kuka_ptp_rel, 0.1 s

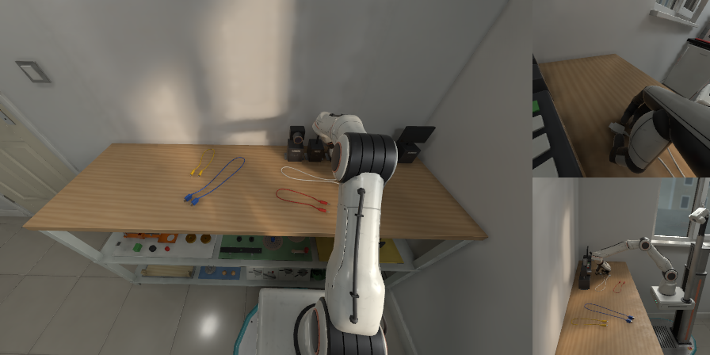R joints 5 39 76 -68 103 128, 660 -224 8, 24 -29 -93, -85 -53 -5, 12, tips 24 43 155, 24 91 156, 9 62 105, -14 57 94, -30 56 84. Torso joints 365. Base. Camera 24 158 614, 70 2 -71, 3 -100 0

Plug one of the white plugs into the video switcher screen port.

PTP_REL {A1 0.02, A2 0.14, A3 0.34, A4 0.22, A5 -0.54, A6 0.52}
GRIP(12.8)
